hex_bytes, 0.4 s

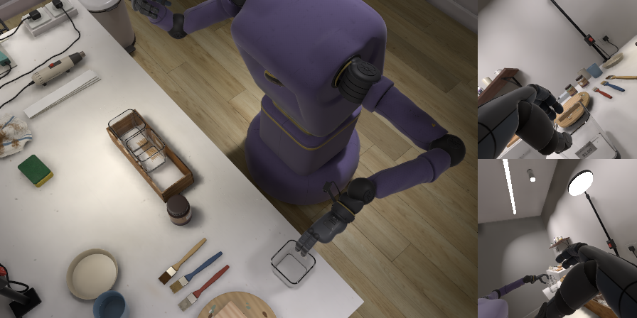R -246 936 1046, 89 25 -39, -26 -43 -87, 83, tips 17 -11 104, 26 92 107, 7 92 107. L 168 1120 357, -38 85 -37, 60 53 60, 33, tips 17 -16 106, 26 -65 106, 7 -65 106. Camera 1249, -1 87 48, 100 1 0

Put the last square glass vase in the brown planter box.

8008008008008008000008008008008008008008008008007F58C692081C8007DE990800800800800800800800800800
